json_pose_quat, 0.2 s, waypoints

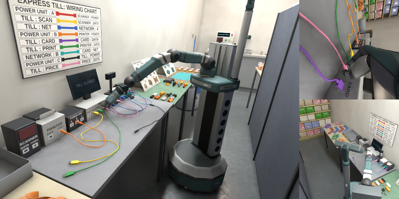R 877 -42 846, 39 -48 -79, 80 60 3, 7, tips 16 26 125, 17 51 126, 6 45 63. Base. Camera 1171 1050 1343, -46 -81 -36, -88 48 5
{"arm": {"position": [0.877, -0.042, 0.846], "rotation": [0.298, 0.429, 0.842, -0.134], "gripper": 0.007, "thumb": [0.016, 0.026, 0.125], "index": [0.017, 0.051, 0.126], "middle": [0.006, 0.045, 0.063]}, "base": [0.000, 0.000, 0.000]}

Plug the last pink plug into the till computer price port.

{"arm": {"position": [0.880, -0.047, 0.846], "rotation": [0.299, 0.429, 0.842, -0.133], "gripper": 0.000, "thumb": [0.019, 0.058, 0.113], "index": [0.023, 0.022, 0.111]}}
